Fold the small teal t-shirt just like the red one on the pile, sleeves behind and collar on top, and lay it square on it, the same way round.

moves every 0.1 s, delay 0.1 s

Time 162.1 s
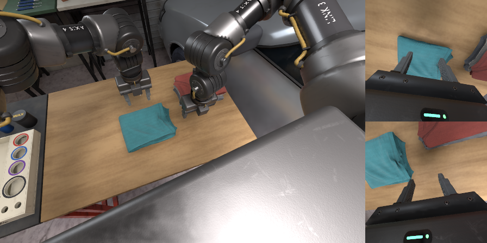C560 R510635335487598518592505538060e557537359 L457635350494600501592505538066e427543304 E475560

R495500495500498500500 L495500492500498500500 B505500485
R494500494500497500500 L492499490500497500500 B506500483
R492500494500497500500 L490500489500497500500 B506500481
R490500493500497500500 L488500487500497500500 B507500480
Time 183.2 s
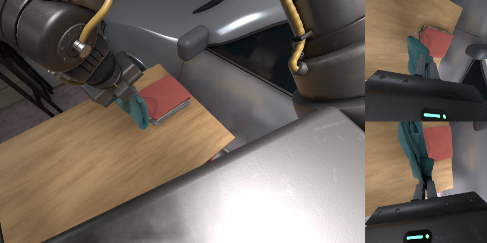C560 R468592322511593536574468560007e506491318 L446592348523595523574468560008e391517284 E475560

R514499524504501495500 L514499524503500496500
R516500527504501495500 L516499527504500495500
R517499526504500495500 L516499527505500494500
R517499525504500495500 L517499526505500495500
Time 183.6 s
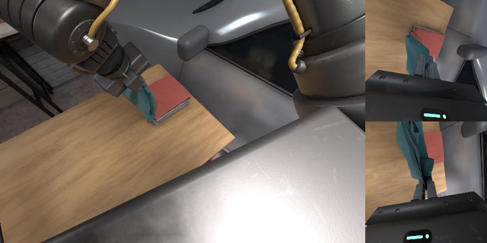C560 R473592331516590540572462558007e507492320 L451591357528592527572461558008e395520288 E475560

R517499524505500494500 L517499525505500495500
R517499523505501495500 L518499524504500495500
R518499523505500495500 L518500524504500494500
R519499523504500494500 L518499523505500494500
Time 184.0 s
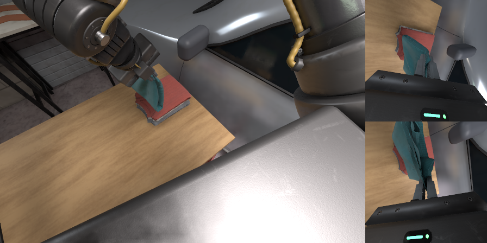C560 R481591342523586546569452555007e510492322 L459591368535588532568453555008e402525293 E475560

R520500522505500494500e501500501 L519500523505500494500
R519501522505501494500 L520501522505500494500
R520502521505500494500 L520502522505500494500
R520504521505500494500e496502499 L520504521506500494500
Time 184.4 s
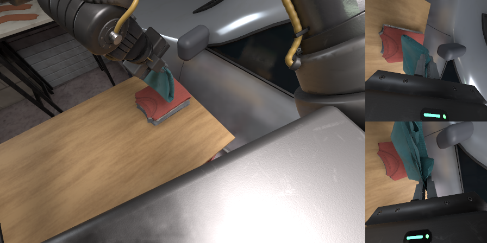C560 R488592351530581550565444551007e510493324 L467592377542583537564444552008e407529297 E475560

R521506521505500494500e493501494 L520506521506500494500
R521507520505500493500e491504496 L521508520506500494500
R521508519505500493500e494509503 L520509520505500494500
R521510519505500494500e494512507 L522510520505500494500
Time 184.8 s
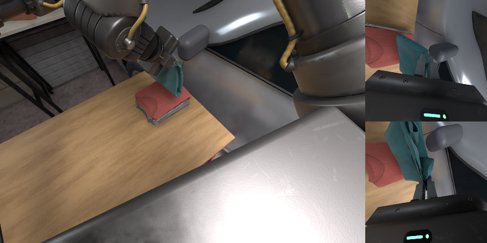C560 R495594358536575555560436548007e509494323 L474594384547577542560436548008e411534299 E475560

R521511518505501494500 L521511519505500494500
R519509515504501495500 L519509515505500494500
R513507510503500496500 L513507511504500496500
R507503505 L506503506
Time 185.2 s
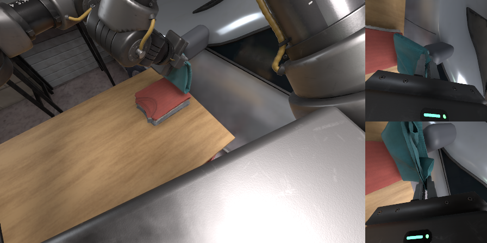C560 R503598365542569559556429544007e506498325 L481598391553571546555429544008e416542301 E475560

hold
R501499500501500500500
hold
hold
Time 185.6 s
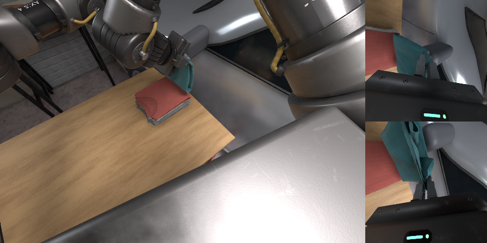C560 R504599366542568560555428543007e506500327 L482599392554570547555429543008e418543302 E475560

hold
hold
hold
hold
